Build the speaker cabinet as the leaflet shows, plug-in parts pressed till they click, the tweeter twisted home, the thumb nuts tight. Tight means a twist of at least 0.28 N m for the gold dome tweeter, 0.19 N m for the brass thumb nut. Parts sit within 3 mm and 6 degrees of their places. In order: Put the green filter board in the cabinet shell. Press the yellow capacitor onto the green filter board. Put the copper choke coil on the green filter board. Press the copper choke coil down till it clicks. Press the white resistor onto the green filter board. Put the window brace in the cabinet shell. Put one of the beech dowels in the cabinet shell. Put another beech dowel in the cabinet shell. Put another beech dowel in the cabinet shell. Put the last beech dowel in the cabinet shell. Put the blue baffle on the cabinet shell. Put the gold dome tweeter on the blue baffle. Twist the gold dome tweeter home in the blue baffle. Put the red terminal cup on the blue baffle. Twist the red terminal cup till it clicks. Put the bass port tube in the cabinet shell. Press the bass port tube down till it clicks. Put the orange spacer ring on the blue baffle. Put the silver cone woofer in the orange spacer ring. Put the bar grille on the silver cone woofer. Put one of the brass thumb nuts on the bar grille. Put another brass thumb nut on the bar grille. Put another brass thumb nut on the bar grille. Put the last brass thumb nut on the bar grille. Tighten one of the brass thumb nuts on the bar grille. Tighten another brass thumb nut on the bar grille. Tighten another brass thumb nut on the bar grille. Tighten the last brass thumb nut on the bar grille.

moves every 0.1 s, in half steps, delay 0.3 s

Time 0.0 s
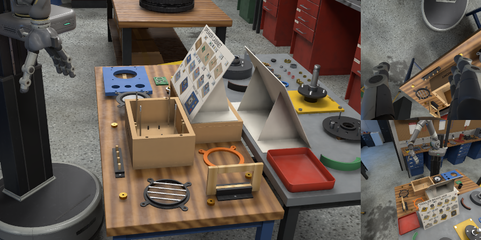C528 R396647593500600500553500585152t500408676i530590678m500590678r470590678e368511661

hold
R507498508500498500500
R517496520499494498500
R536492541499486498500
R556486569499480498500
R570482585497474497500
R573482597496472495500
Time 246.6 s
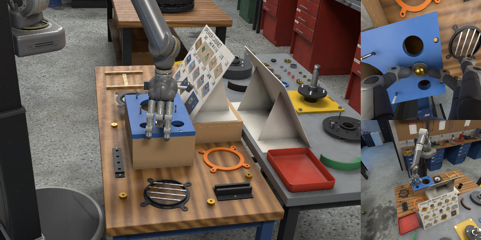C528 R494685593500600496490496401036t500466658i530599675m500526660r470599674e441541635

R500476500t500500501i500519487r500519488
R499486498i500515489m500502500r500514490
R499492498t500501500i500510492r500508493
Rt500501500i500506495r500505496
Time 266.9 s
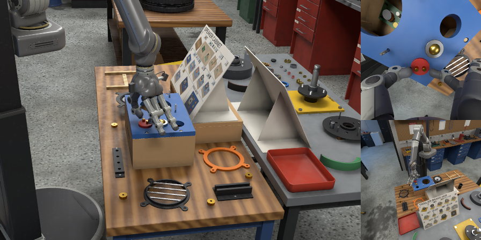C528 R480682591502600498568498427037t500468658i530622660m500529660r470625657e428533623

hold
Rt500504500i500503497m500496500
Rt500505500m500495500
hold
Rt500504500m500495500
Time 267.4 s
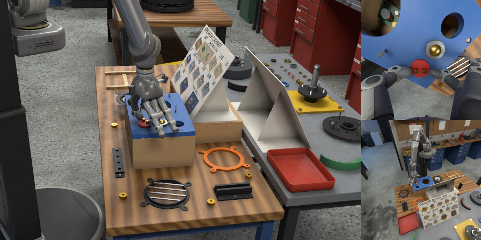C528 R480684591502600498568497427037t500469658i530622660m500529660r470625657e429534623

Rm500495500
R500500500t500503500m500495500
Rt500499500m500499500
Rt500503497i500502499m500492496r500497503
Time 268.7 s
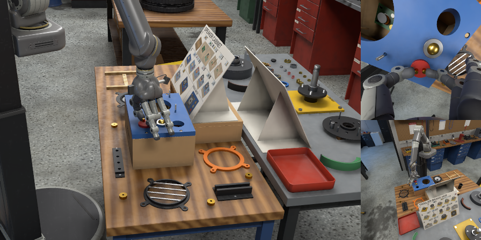C528 R480684591501600498559498419022t500475657i530611668m500520659r470612667e430534624

R500500500500530500500
R500500500500528500500
R500500500500526500500i500497501
R500500500500522500500
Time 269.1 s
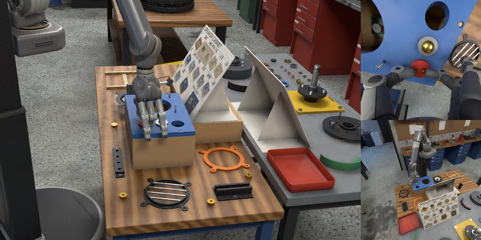C528 R480684591501600498542498409022t500475657i530603673m500520659r470603673e432534627

R500500500498514501500i500497501
R500500500498508501500i500496501
R500500500500504500500
hold
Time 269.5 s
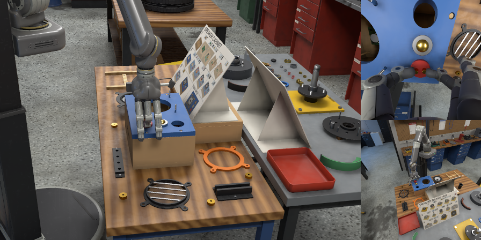C528 R480684591500600498521498402022t500475657i530598675m500520659r470600675e433535629

hold
hold
hold
R498506501t500519490i500502499m500471482r500501499
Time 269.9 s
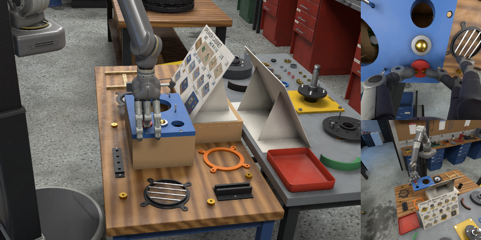C528 R480684591500600498519498402022t500475657i530594676m500520659r470600675e434535630

R498514501t500524486i500502500m500464475
R500520500i500501500m500464474r500499500
R500528500t500524487m500462474r500498501
R500532500t500524487r500497501
R500536500i500499501r500497501
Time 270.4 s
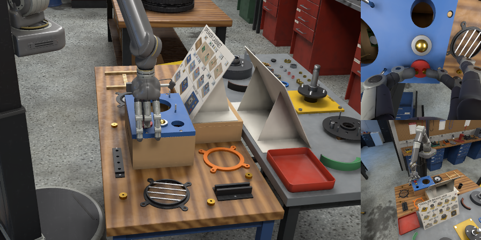C528 R480684591501600497519497402022t500476656i530596675m500521659r470600674e434535629

hold
R500536500m500462475r500497501
hold
hold
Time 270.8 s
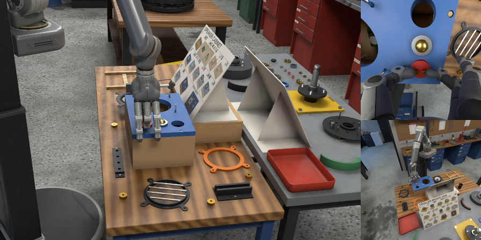C528 R479685591501600498519498402022t500475655i530595676m500521658r470596675e434536629

R500524500
R500512500
R500502500
R500496500
R500494500
R500496500
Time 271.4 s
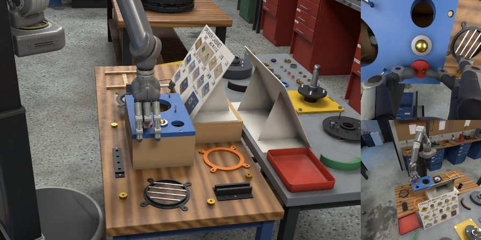C528 R479685591501600498519498402022t500475656i530595677m500521658r470594676e434535629

Rt500524485m500462472
hold
hold
hold
R500496500
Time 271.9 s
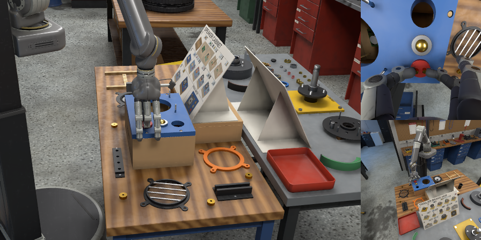C528 R479684591500600498519498402021t500476657i530595677m500520660r470594676e434535630

R500494500
hold
hold
hold
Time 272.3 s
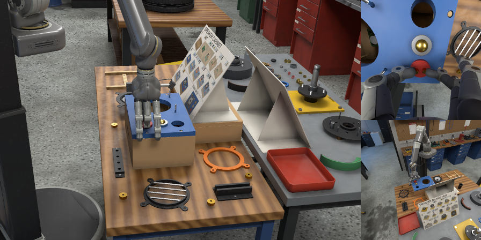C528 R480684591500600498519498402021t500476657i530595677m500520660r470594676e434535630

R500496500t500513493m500478488
R500494500t500501500m500499500
Rt500498500m500501500
R498494501t500497500m500502500
R498488501t500496499m500503499
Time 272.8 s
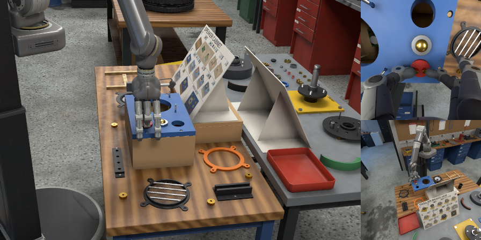C528 R480684591500600498519498402021t500476657i530595677m500520660r470594676e434535630

R498476501t500493500i500508496m500508500r500509496
R500460500t500495500i500517491m500507499r500519490
R501452502i500521487r500520489
R499462502500500500500i500519487r500516489
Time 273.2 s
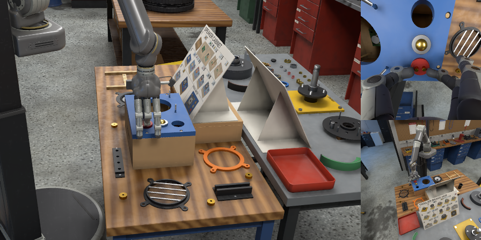C528 R480681591500600497519497402028t500472657i530595677m500523661r470595676e433534630

R498478501i500511491r500512491
R500490500i500510492r500509492
R500496500i500508493r500507494
R500498500i500505496
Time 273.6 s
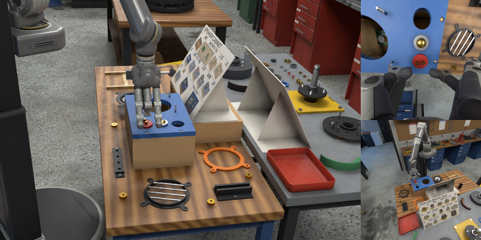C528 R479672591501600497519497402038t500468657i530615665m500529660r470616664e429528633

Ri500504496r500505496
hold
hold
Ri500501499r500501499
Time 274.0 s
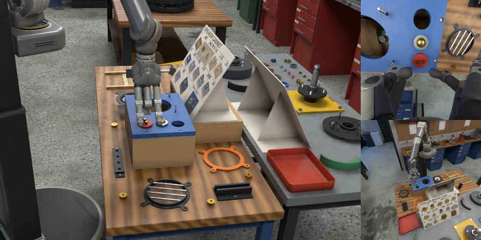C528 R480671591500600497519497402038t500468657i530623658m500529660r470621660e428528634

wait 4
R500502500
hold
hold
R498500501
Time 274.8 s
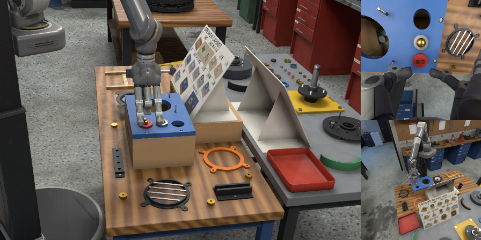C528 R480671591500600497519497402038t500468657i530625657m500529660r470625657e428528634

hold
R500500500t500500501m500500501
Rt500494508m500507507
Rt500478517m500526517
Rt500456520m500547519
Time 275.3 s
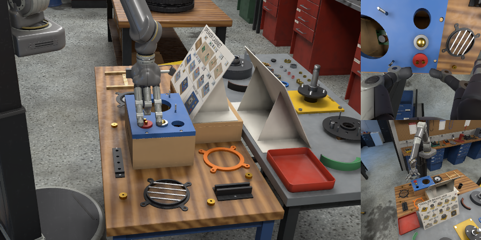C528 R479672591500600497519497402038t500468657i530625657m500529660r470625657e429528634

Rt500449512m500551510
Rt500460503
Rt500477497m500517498
hold
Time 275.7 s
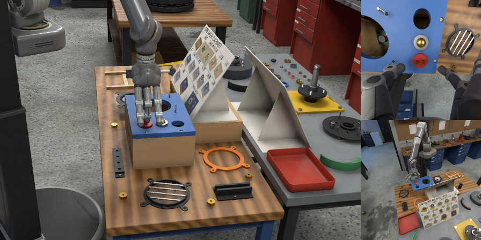C528 R480672591500600497519497402102t500440677i530625657m500565680r470625657e429528634

hold
R500494515500502500500t500502499m500495500
R500488534500506500500t500511500m500488500
R503482564500510500500m500489500e488478535
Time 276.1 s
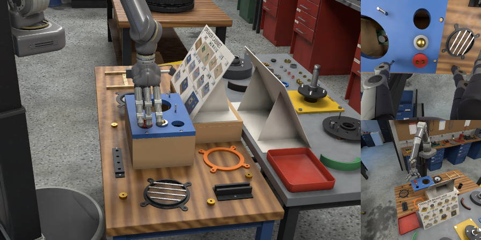C528 R480672591500600497519497402152t500409676i530625657m500591678r470625657e429528634

R504476591500514500500t500510499m500490499
R505478607500516500500t500508499m500489499
R506482617500518500500t500507499m500489499
R510484622501518502500t500506500m500488500
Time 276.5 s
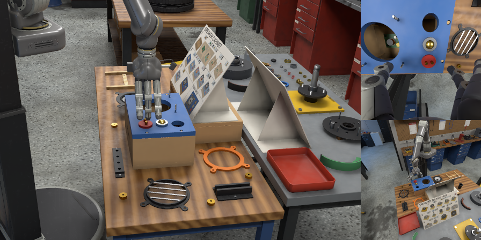C528 R480669601501600497513497401137t500418677i530625657m500579679r470625657e427525638

R509484620501518502500t500507500m500487500
R511484620500518500500t500507500m500487501
R515484619500520500500t500508499m500487500
R518484620502520501500t500508500m500488500
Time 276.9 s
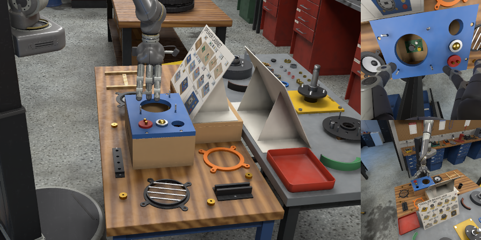C528 R481665624500600497501497400118t500425676i530625657m500567678r470625657e424519654

R517484618502518501500t500509500m500488500
R519484618500518500500t500509500m500495500
R521484619500518500500t500510500m500495500
R523486618500518500500t500510500e496508549
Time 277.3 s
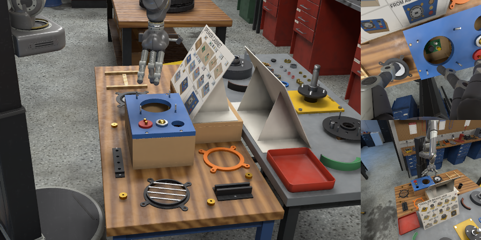C528 R485661654500600497484497401092t500434676i530625657m500550678r470625657e422517669

R527486617502520499500t500510500
R529484615502520499500t500511500
R529484617500518500500t500509499i500497502m500484497r500497502
R531486616500518500500t500502500i500500501m500499500r500499500
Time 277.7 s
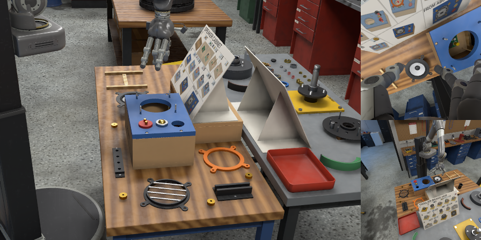C528 R490657680499600497469497405076t500445676i530625657m500544678r470625657e420518682

R533490615502518499500t500508499i500499501m500491499r500499501
R535494615502518499500t500501500i500502499m500508501r500502498
R537500614502518499500
R539506614502518499500m500507501
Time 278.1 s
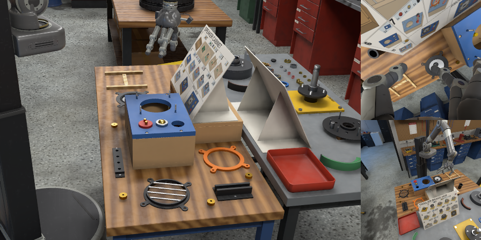C528 R496654706499600497455496411061t500453676i530623658m500537677r470623658e420523695

R541510613502520499500
R542514613502520499500
R543524608502518499500
R539550595501514498500
